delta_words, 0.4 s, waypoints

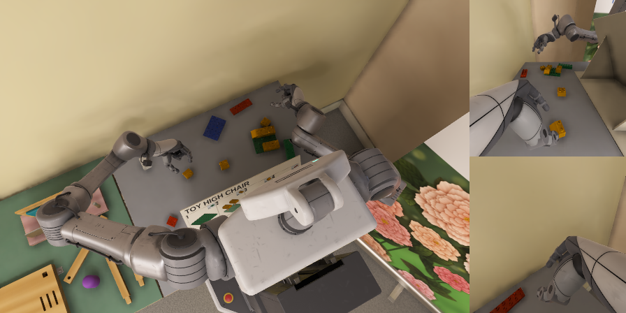R 205 1223 670, -63 73 27, 39 0 92, 27, tips 14 21 134, 17 81 135, 7 47 80, -11 44 71. L -148 1269 403, 38 84 -39, -72 0 -69, 28, tips 14 -20 134, 16 -81 136, 7 -47 80, -11 -44 71. Base. Camera 1335, 3 94 33, 100 -4 0

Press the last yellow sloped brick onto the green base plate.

R close 1t500500500i500501500m499500500r500500499 L right 14 down 42 near 16 cw 1 close 1t500500500i500500500m500500500r500500500 B500500500
